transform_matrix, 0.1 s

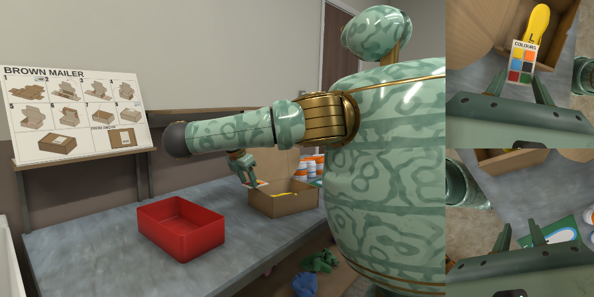R 468 -260 147, -1 17 -99, 100 0 -1, 36. L 484 155 129, 7 -41 -91, -99 -15 0, 54. Base. Camera -324 652 422, 89 -43 -17, -44 -90 -2
right matrix: -0.003 1.000 -0.009 0.468 0.985 0.004 0.170 -0.260 0.170 -0.009 -0.985 0.147; gripper: 0.036
left matrix: 0.138 -0.988 0.069 0.484 -0.897 -0.154 -0.415 0.155 0.421 -0.005 -0.907 0.129; gripper: 0.054
base: 0.000 0.000 0.000

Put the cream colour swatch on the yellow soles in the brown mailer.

right matrix: -0.003 1.000 -0.009 0.468 0.985 0.005 0.170 -0.260 0.170 -0.009 -0.985 0.147
left matrix: 0.093 -0.994 0.048 0.483 -0.902 -0.105 -0.418 0.109 0.421 -0.004 -0.907 0.125; gripper: 0.048
